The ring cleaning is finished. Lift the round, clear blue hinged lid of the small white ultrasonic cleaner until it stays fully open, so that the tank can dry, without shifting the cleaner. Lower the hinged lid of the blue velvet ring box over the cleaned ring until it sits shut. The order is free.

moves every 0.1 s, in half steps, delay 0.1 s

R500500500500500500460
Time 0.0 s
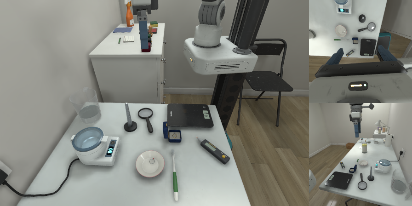C539 R492540375500600500493500600110e545450444

R494510489499500504460
R485526474499502511460
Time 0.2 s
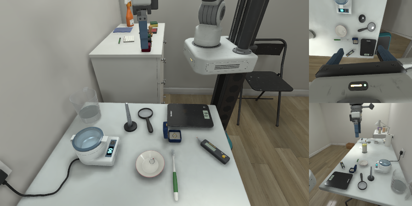C539 R491540375500600500493500600104e545450444

R472550455501504521460
R464570443501506529460
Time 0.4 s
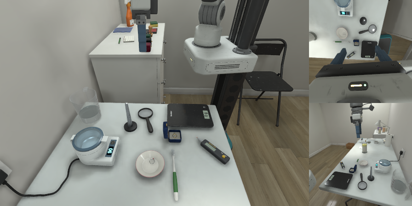C539 R490543371495600500494500600086e545451443

R464584436501506534460
R464590436499506534460
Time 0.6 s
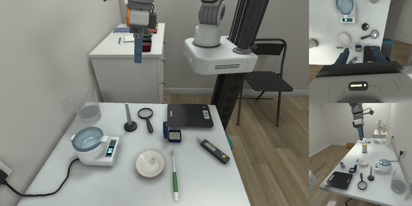C539 R486551365484599501496499600068e543454437

R467594439499506534460
R468594443499506534460
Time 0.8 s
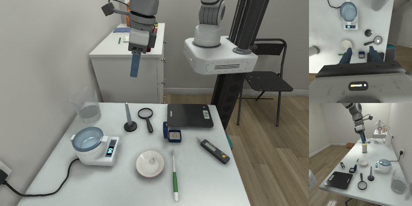C539 R482560359473596501498498600050e542459430

R469596447499504534460
R470596449500504536464
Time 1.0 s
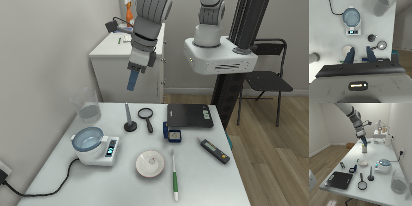C539 R479570353462593502500498600032e540465423

R469600453500506536500
R470600455500506536500
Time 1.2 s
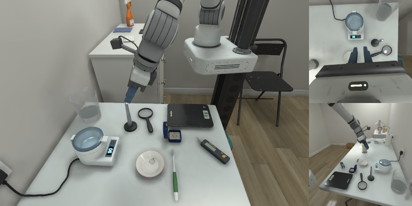C539 R476580349452587503502498600014e539472416

R467600460499506534500
R468600467499506534500
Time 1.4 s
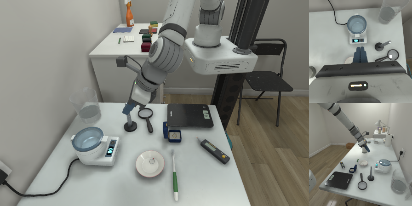C539 R473590344442581504505498600000e539480409

R468590475498504532500
R474574486498504526500
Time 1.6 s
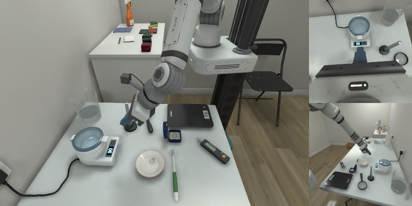C539 R470600341433574506507499600000e538491402

R481544494499502517500
R489520499
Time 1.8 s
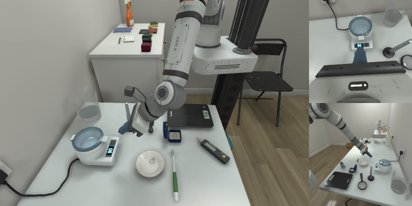C539 R467607340428569506509500600000e537499398

hold
hold
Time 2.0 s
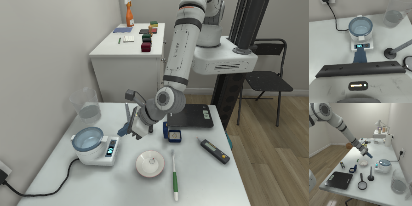C539 R467608340426567506508500600000e537503396

R498502501
R491516503
R481534506
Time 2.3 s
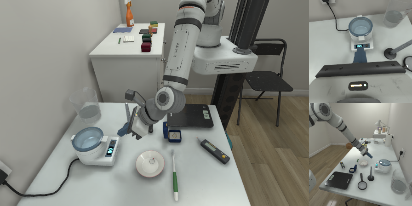C539 R467608340426567506508500600000e536503396

R473548507
R470554506
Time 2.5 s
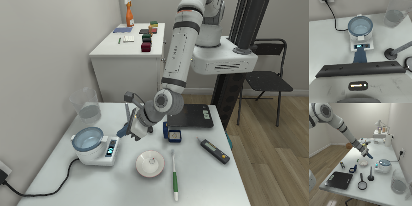C539 R465612341426567506508500600000e535505396

R466556505
R463556504
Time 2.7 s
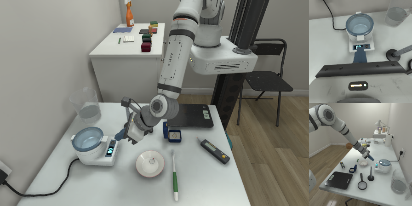C539 R462617341426567506508500600000e533510395

R461544503
R463530502
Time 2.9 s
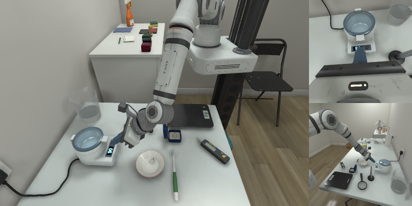C539 R458623342426567507508499600000e530516395

R471508501
R480492503
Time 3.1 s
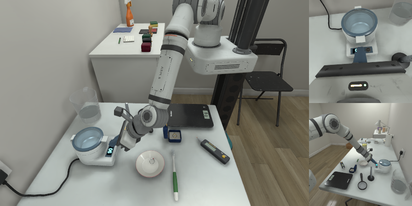C539 R454626342426567507508500600000e528520395

R490474501
R494460502
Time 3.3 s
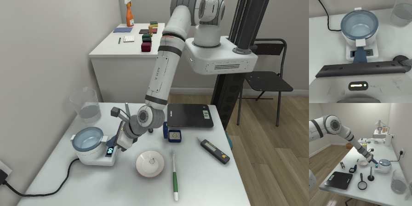C539 R452626342426567506508500600000e527520396

R494444500
R488432502
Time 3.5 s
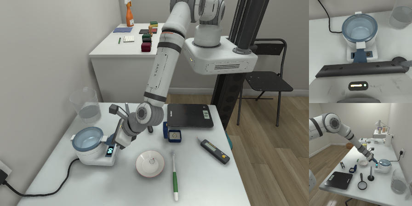C539 R451622342426567506508500600000e527517397

R475422502
R465418503
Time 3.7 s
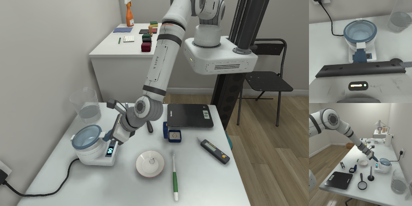C539 R450616342426567506508500600000e527512398

R451418504
R438422504
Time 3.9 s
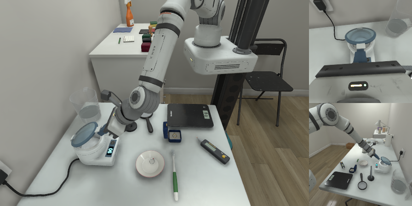C539 R447608342426567506508500600000e526507400

R424432507
R416444507
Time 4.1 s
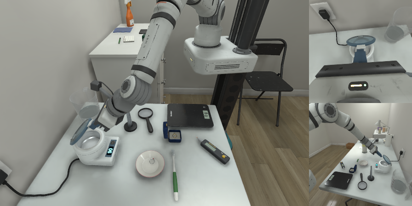C539 R441600343426567506508500600000e524504402

R414462508
R415476506
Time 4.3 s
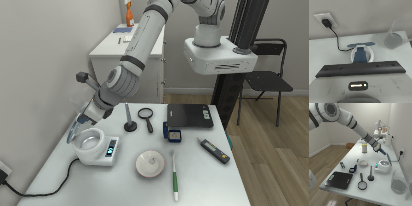C539 R433594344426567506508500600000e521504405

R424490505
R434498505
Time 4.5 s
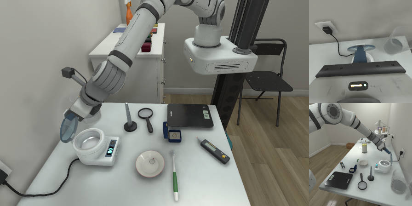C539 R424591344426567506508500600000e517508406

R453504503
R467504503
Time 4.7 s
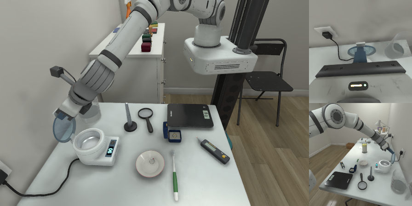C539 R417591345426567506508500600000e514512407

R484502501
hold
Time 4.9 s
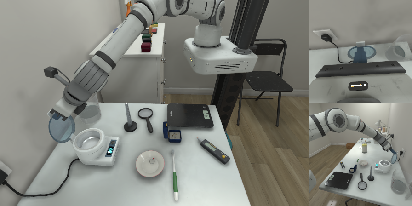C539 R413591345426567506508500600000e512516407

hold
hold
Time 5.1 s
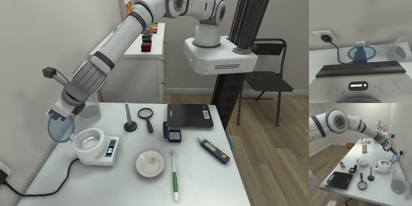C539 R413591345426567506508500600000e511516407

hold
R523500500500500494500
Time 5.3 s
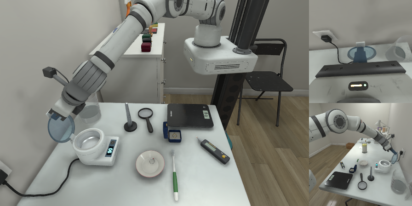C539 R413591345426567506508500600000e511516407

R551502502498500488500
R584502505497500480500
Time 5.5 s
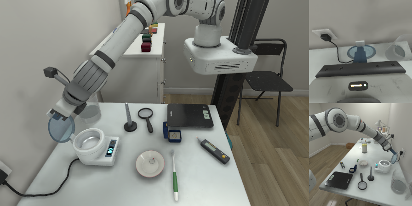C539 R415591345428569506508500600000e512515408

R605506511497500473500
R615506516498500469500
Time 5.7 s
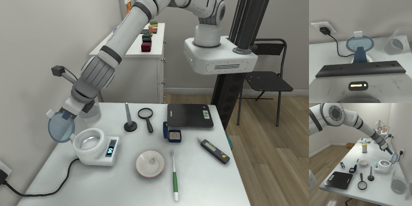C539 R421592346431572505508500600000e514508408

R616508520498498469500
R616508520498498469500
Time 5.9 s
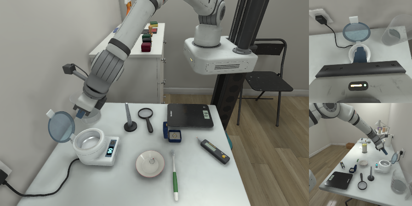C539 R433592347439579505508500600000e518500409

R617510521500500468500
R615514522500500468500
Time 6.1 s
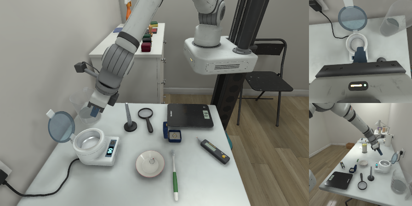C539 R447593350449586503507500600000e522493410

R616516524498500469500
R615516526498500469500
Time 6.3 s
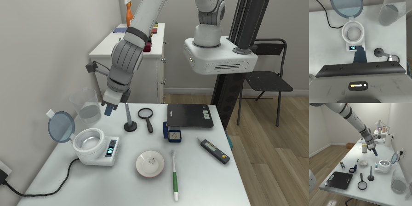C539 R459595352459591503507500600000e525487411

R615518526498500469500
R614524525498498469500
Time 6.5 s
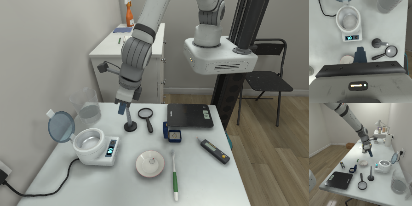C539 R467596354466594502507500600000e528482413

R612530525498498469500
R608540527500498468500
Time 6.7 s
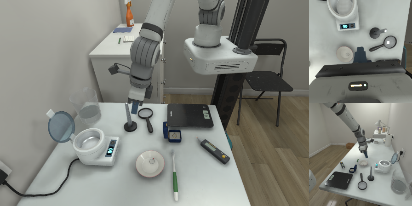C539 R482599357478598501506500600000e531479414

R599550523498500469500
R572556518499500473500
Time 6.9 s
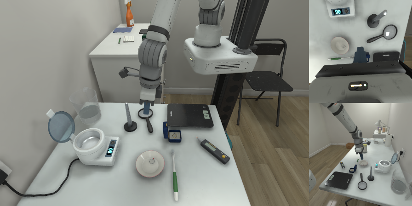C539 R492603360488599501506500600000e533477414

R544552510499500479500
R518534504
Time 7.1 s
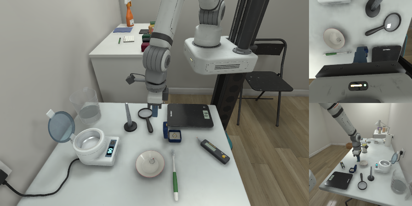C539 R499608361497600501506500600000e533478413

R506512500499500496500
hold
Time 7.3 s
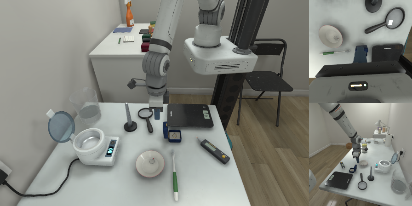C539 R500611361500600500506500600000e532481412

hold
hold
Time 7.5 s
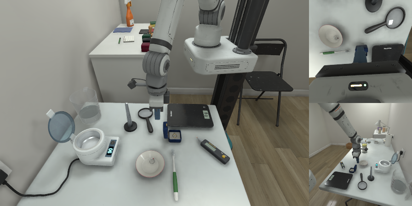C539 R500611361500600500506500600000e532481412

R501530502
R503560501
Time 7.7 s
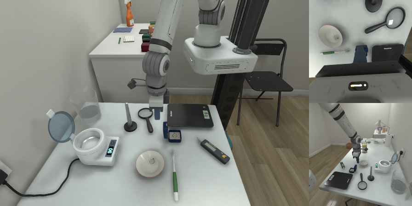C539 R500612361500600500506500600000e532481412

R504578501
R508568499
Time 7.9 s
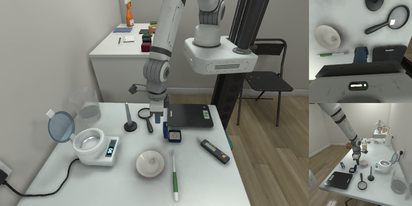C539 R501617362500600500506500600000e530484410

R519542500
R531518498
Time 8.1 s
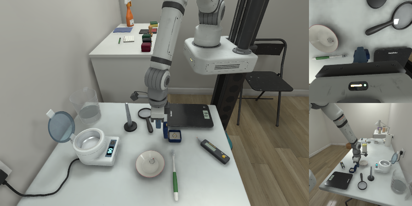C539 R502626362500600500506500600000e529489407

R544500498
R552496499
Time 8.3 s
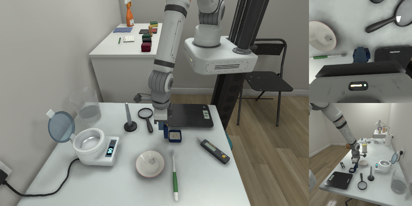C539 R505627361500600500506500600000e530490406

R552500497
R552510497
